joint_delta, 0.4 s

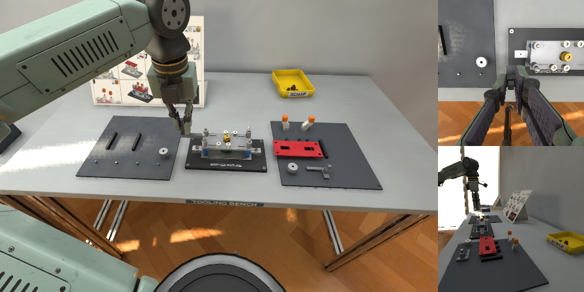R joints -80 113 66 116 62 96 -41, 612 92 995, 9 0 -100, -4 -100 0, 11. Torso joints 592. Base. Camera 235 1 1321, 68 1 -73, 1 -100 0

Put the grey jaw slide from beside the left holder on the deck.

R608475509524551482381496 B500500500
